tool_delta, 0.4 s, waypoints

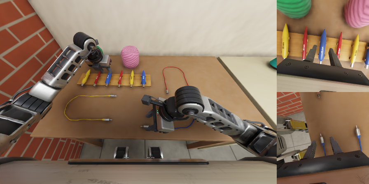R 44 398 127, -41 91 2, 4 0 100, 46. L -194 374 427, 5 95 32, 99 -1 -12, 41. Base. Head 0 54. Camera 451, 0 81 59, 100 0 0

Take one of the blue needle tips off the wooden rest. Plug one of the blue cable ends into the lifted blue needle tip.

R502495506501499498500 L499501517503492490500 B500500500
